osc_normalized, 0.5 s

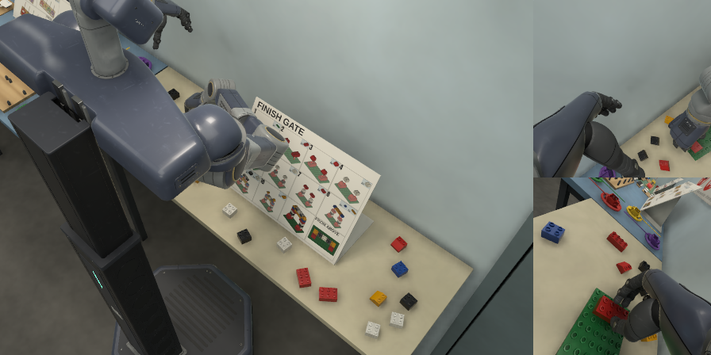R 390 242 51, 2 0 -100, -2 100 0, 20, tips 15 28 124, 24 62 125, 7 65 125, -10 40 66, -21 39 60. L 405 323 344, 0 0 -100, -100 8 0, 96, tips 15 12 123, 21 -106 124, 4 -106 125, -13 -107 122, -28 -104 102. Base. Camera -324 -727 1328, 44 41 -80, 68 -73 -1

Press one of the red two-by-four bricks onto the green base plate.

[0.003, -0.004, -0.086, -0.012, 0.022, 0.002, 0.90, 0.001, 0.041, 0.000, 0.001, -0.052, 0.001, -0.001, -0.040, 0.001, 0.000, 0.000, 0.000, 0.000, 0.000, 0.000, -0.002, -0.001, 0.001, 0.000, 0.000, 0.000, -1.00, 0.000, 0.000, 0.000, 0.000, 0.000, 0.000, 0.000, 0.000, 0.000, 0.000, 0.000, 0.000, 0.000, 0.000, 0.000, 0.000, 0.000, 0.000]
